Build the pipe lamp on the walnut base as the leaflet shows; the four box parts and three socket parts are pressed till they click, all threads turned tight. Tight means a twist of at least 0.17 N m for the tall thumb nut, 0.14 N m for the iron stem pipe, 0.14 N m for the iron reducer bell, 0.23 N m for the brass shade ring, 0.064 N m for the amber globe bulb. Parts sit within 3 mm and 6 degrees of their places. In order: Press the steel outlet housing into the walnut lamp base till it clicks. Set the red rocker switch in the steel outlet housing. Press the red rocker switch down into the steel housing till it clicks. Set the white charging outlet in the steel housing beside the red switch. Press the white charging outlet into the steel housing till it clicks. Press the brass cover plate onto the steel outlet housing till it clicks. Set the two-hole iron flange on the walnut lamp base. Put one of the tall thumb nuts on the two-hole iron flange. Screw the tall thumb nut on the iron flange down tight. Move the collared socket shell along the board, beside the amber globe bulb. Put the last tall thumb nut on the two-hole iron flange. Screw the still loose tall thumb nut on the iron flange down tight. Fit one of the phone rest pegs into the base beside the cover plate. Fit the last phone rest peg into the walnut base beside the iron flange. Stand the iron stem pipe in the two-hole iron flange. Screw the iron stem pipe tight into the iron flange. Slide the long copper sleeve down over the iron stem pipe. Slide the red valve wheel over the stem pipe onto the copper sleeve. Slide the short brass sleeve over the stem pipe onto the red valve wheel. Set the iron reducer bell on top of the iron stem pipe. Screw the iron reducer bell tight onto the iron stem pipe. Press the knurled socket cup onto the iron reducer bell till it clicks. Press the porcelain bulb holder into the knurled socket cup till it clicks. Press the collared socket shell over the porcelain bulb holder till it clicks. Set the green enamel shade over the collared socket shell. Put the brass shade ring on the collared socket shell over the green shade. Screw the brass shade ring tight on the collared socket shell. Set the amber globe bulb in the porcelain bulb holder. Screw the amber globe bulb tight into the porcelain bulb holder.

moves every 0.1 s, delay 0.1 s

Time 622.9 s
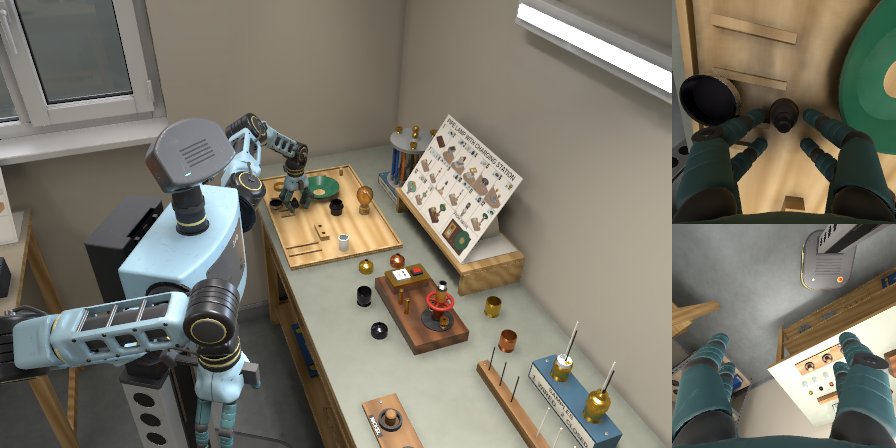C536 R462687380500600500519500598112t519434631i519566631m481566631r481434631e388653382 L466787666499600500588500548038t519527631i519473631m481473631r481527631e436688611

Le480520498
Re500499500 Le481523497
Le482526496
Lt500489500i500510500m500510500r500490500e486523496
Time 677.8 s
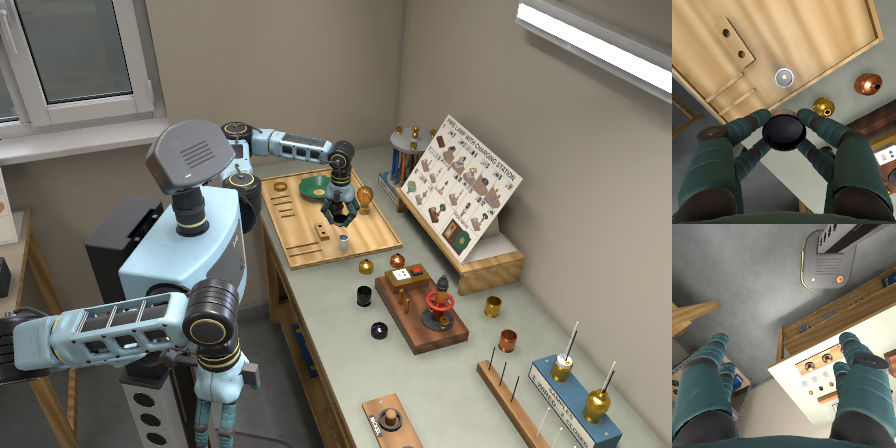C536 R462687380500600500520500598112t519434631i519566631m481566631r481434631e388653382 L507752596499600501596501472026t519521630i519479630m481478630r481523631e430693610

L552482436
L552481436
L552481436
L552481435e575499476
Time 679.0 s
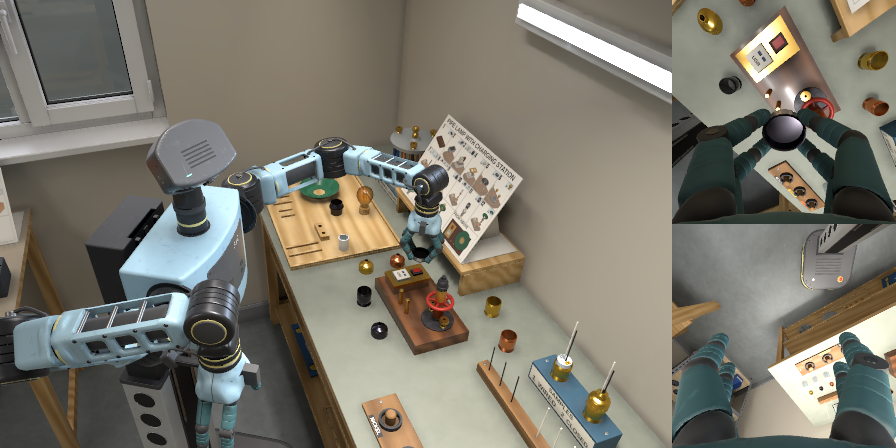C536 R462687380500600500519500598112t519434631i519566631m481566631r481434631e388653382 L559734534499600500596501472026t519521630i519479630m481479630r481522630e498690584

L531490463
L525494470
L518500480
L510507490
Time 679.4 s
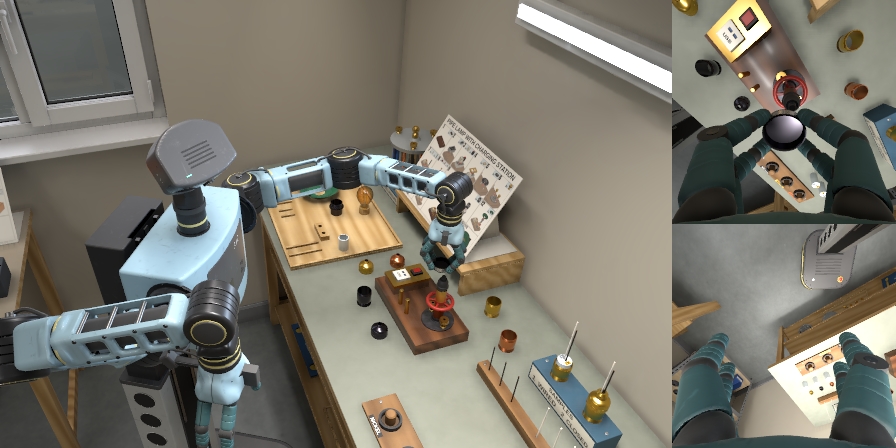C536 R462687380500600500519500598112t519434631i519566631m481566631r481434631e388653382 L570731520499600500596501472026t519521630i519479630m481479630r481522630e508688564

L504510498
hold
hold
hold
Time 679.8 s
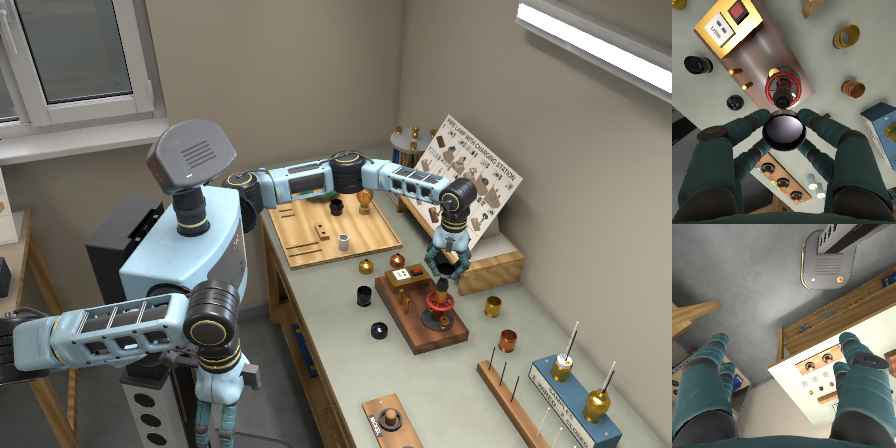C536 R462687380500600500519500598112t519434631i519566631m481566631r481434631e388653382 L571733519500600500596500472026t519521630i519479630m481479630r481522630e509689563

hold
hold
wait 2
L497499502i501521491m501520492r501478490
Li501521491m501520492r501477490
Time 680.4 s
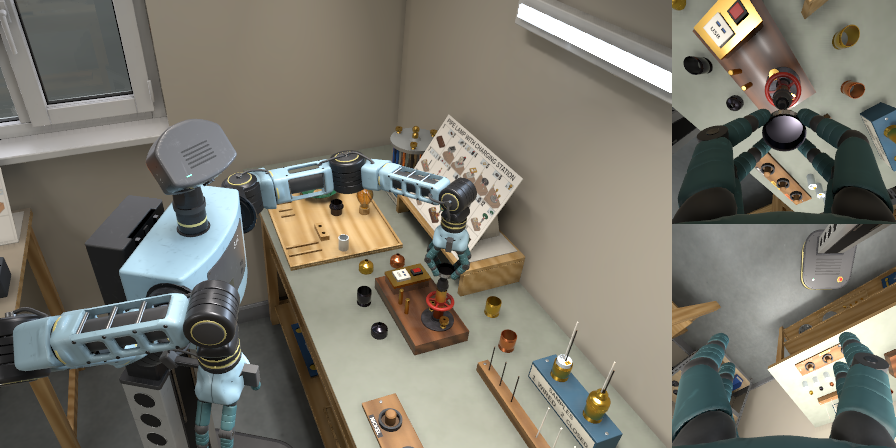C536 R462687380500600500519500598112t519434631i519566631m481566631r481434631e388653382 L571733520500600500596500472026t519521630i519479630m481479630r481522630e509689563

Li501521492m501520492r501478491
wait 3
Li501521491m501520492r501478491
Li501521491m501520492r501478491
Li501521491m501520492r501478491
Li501521491m501520492r501478491
L500501504i501521492m501520493r501478491
L501504511i501521492m501520493r501477491
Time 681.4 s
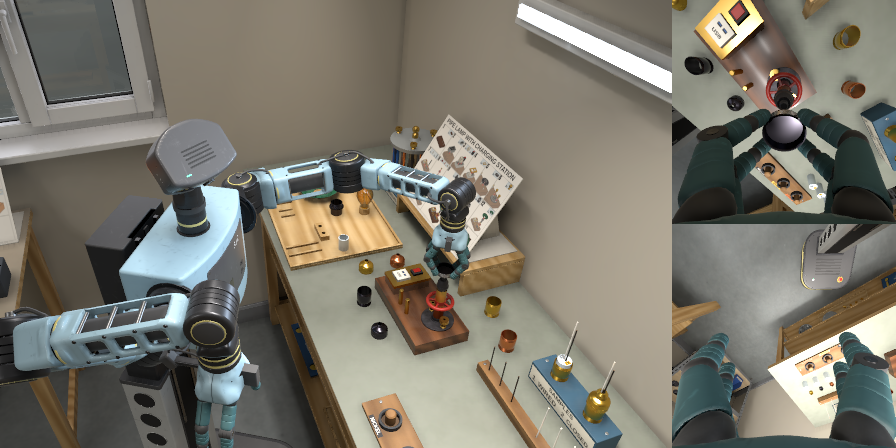C536 R462687380500600500519500598112t519434631i519566631m481566631r481434631e388653382 L571733520500600500596500472026t519521630i519479630m481479630r481522630e508689564

L502506515501500500500i501521492m501520493r501477491
L502507512i501521492m501520492r501477491
L500507507i501521492m501520492r501478491
Li501521491m501520492r501478491
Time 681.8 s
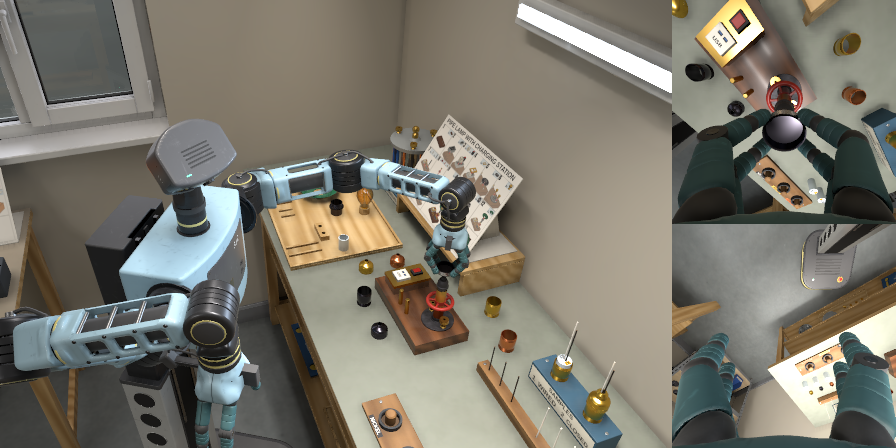C536 R462687380500600500519500598112t519434631i519566631m481566631r481434631e388653382 L571735524500600501596501472026t519521630i519479630m481479630r481522630e508690565

Li501521492m501520493r501477491
Li501521492m501520493r501477491
Li501521492m501520493r501477491
Li501521491m502520492r501477491
Li501521491m502520492r501477491
Li502521491m502520492r502477491
L499500500i502521492m502520493r502477491
L499502500i502521492m502520493r502477491
L499503501i502521492m502520493r502477491
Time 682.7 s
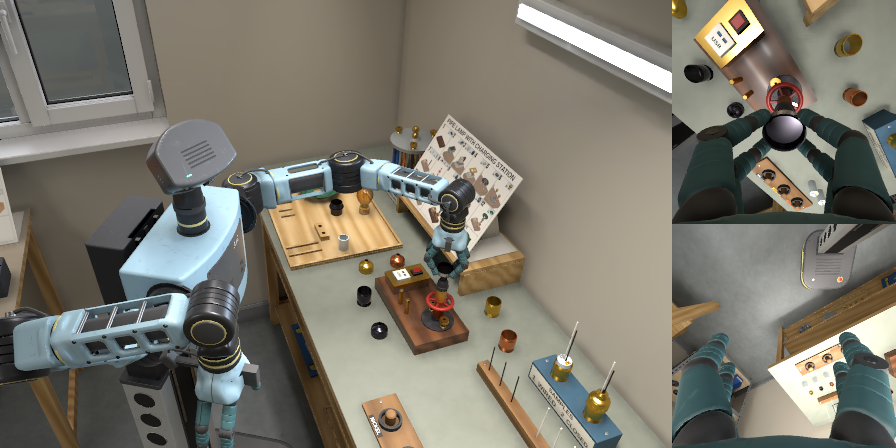C536 R462687380500600500519500598112t519434631i519566631m481566631r481434631e388653382 L571736524500600501596501472026t519521630i519479630m481479630r481522630e508690565

L499504501i502521492m502520493r502477491
L499505501i502521492m502520493r502477491
L499505501i502521492m502520493r502477491
L499505501i502521492m502520493r502477491
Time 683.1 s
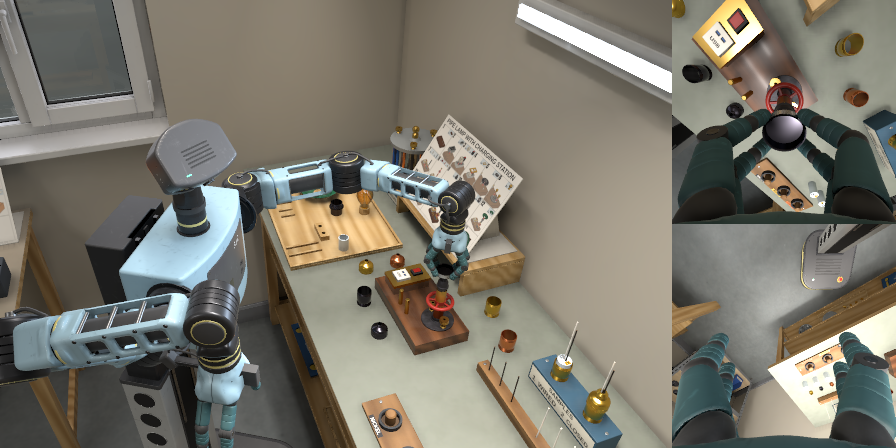C536 R462687380500600500519500598112t519434631i519566631m481566631r481434631e388653382 L571738524500600501596501472026t519521630i519479630m481479630r481522630e508691565

Li502521492m502520493r502477491
L499502501i502521492m502520493r502477491
L499501501i502521492m502520493r502477491
Li502521491m502520492r502477491
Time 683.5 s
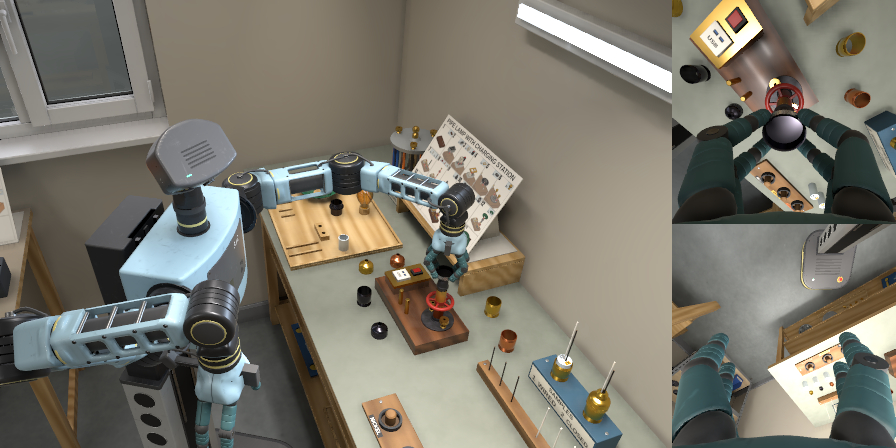C536 R462687380500600500519500598112t519434631i519566631m481566631r481434631e388653382 L572739524500600501596501472026t519521630i519479630m481479630r481522630e508691565

Li502521491m502520492r502477491
Li502521492m502520493r502477491
Li502521492m502520493r502477491
Li502521492m502520493r502477491
L499501500t499482493i502531485m502530486r502468484
L499502500t499475488i501539476m501539477r501459475
L499504501t499474487i501540475m501540476r501459474
L499505501t499475488i501540475m501540476r501459474
L499506501i501540475m502539477r501460475
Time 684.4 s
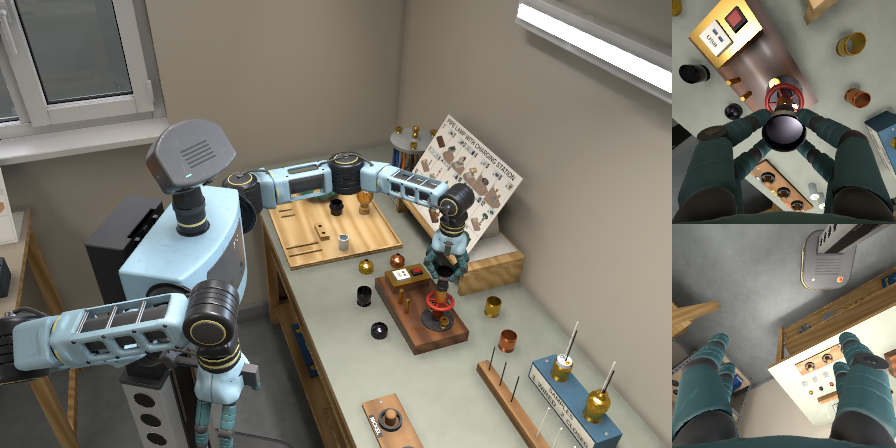C536 R461687380500600500519500598112t519434631i519566631m481566631r481434631e388653382 L571739524500600501596500472024t520520629i519479630m481479630r481521629e508692565

L499507501t498476489i501540475m502539476r501460475
L499509501i502540475m502539477r502460475
L499510501i502540475m502539477r502460475
L500511501500500500500i502540475m502539477r502460475
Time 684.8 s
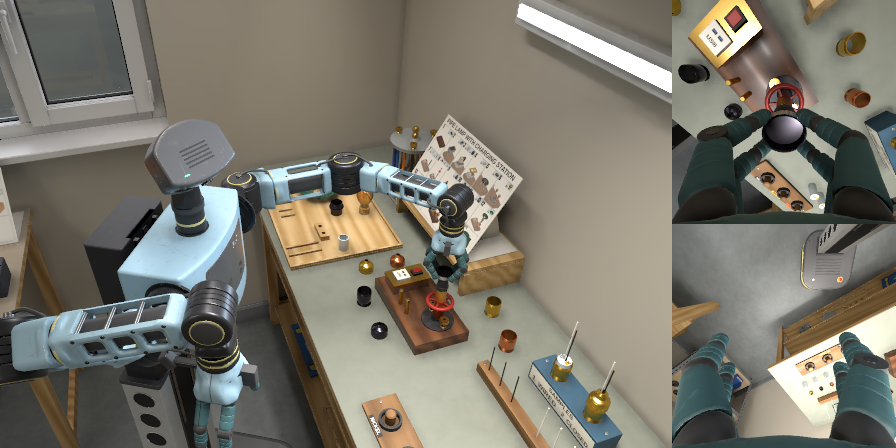C536 R461687380500600500519500598112t519434631i519566631m481566631r481434631e388653382 L571740524500600501596500472024t520520629i519480630m481480630r481521629e508692565

L500513501t499475488i500539476m500539476r500460477
L500514501
L500515501
L500516501
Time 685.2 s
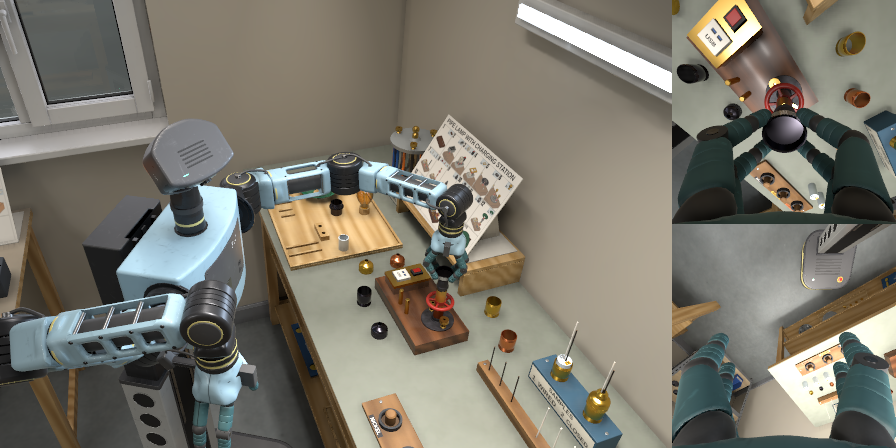C536 R461687379500600500519500598112t519434631i519566631m481566631r481434631e388653382 L571740524501600501596499472024t520520629i519480630m481480629r481521629e508692565

L500517501
L502501501500500500500
L501501501
hold
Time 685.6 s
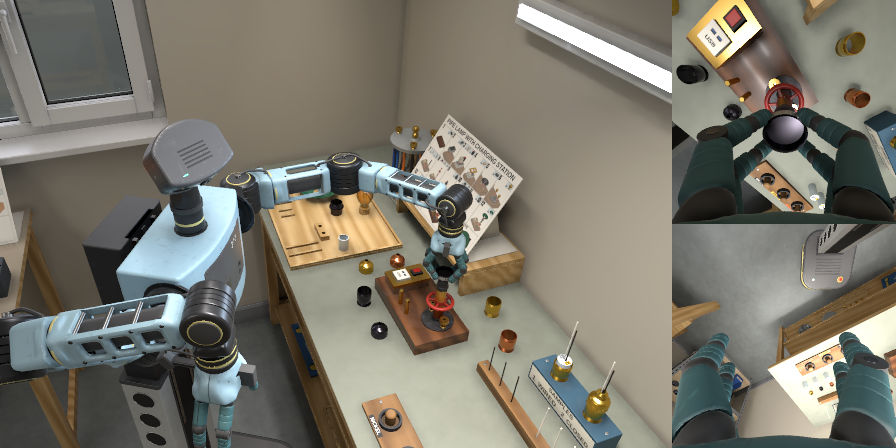C536 R461687380500600500519500598112t519434631i519566631m481566631r481434631e388653382 L571740524501600501596499472024t521520629i519480629m481481629r481521630e508692566

hold
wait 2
R500500501 L500500501
hold
hold
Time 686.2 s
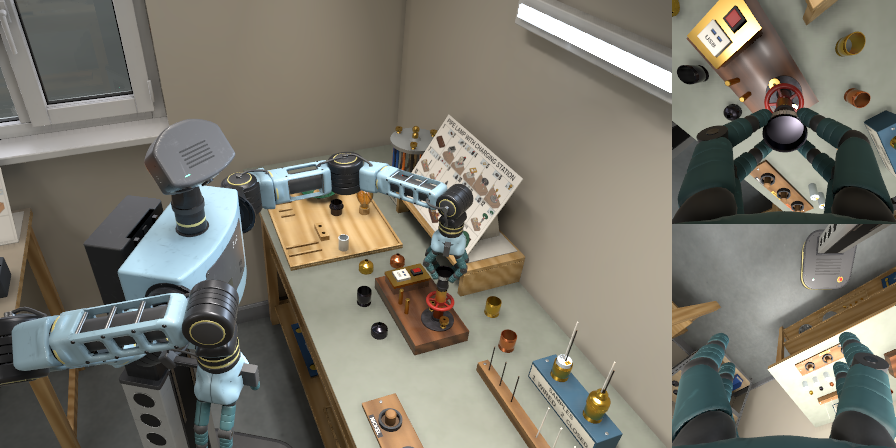C536 R462687380500600500519500598112t519434631i519566631m481566631r481434631e388653382 L571740524501600501596500472024t521520629i519480629m481481629r481522630e508692566

hold
Lt499480491i500531484m500530484r500468484
L500501501500500500500t499493498i500511496m500511496r500488496
L500502501t500501500i500499500m500499500r500501500
Lt500503500i500497500m500497500r500503500
Lt500504500i500497500m500497500r500504500
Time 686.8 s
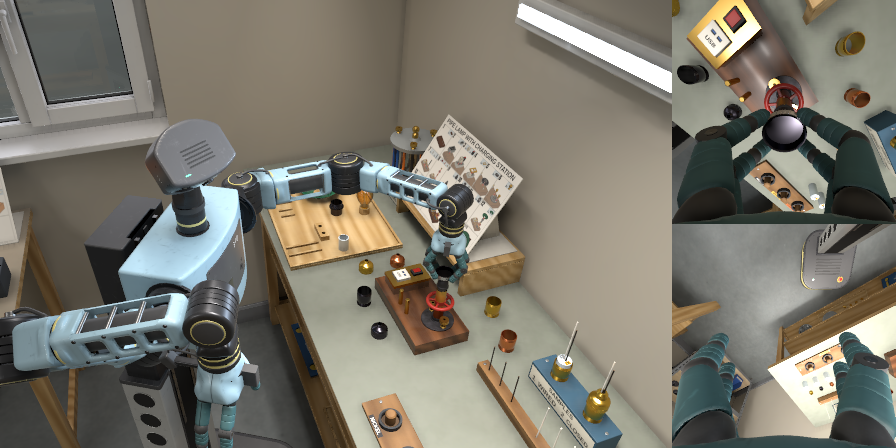C536 R462687380500600500519500598112t519434631i519566631m481566631r481434631e388653382 L571740524501600501596500472028t521522629i519477630m481478629r481523630e508692566

L499502501
hold
hold
hold
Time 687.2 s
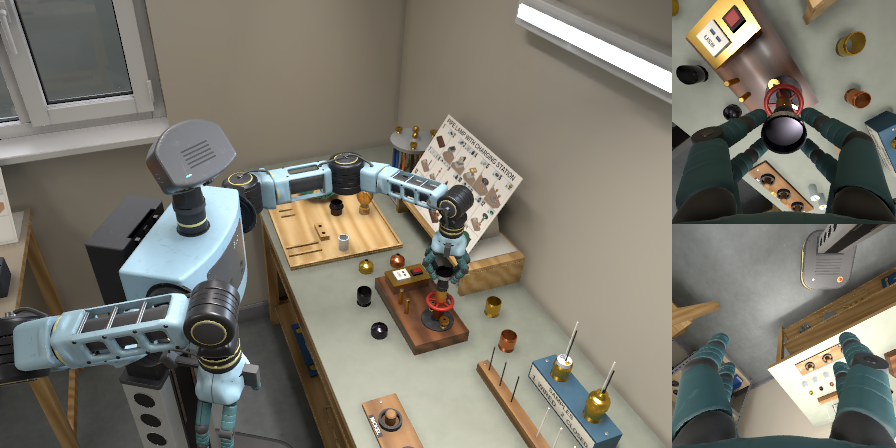C536 R462687380500600500519500598112t519434631i519566631m481566631r481434631e388653382 L572740524501600501596500472034t521525629i519475630m481475630r481526630e508692566

hold
L499498501
L499492501
L498483502
L494475507500499500500
